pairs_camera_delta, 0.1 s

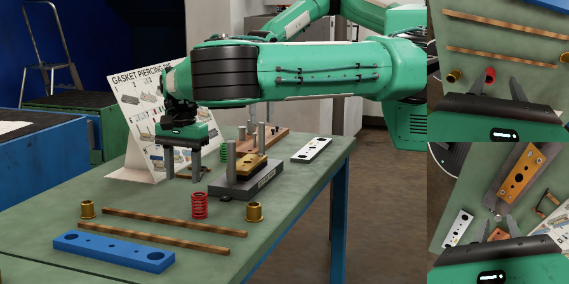R 135 -65 1594, 2 96 27, -94 11 -31, 39. L -68 75 1271, 2 96 26, -90 -10 42, 54. Base. Camera 513, -3 -96 -26

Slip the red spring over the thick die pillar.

R: position x=-23 y=-18 z=+19 rotation rx=-0.1 ry=+0.1 rz=-0.2 grip=+11 | L: position x=+26 y=+7 z=+18 rotation rx=-0.2 ry=+0.1 rz=-0.5 | base forward=+0 left=+0 turn_left=+0.0
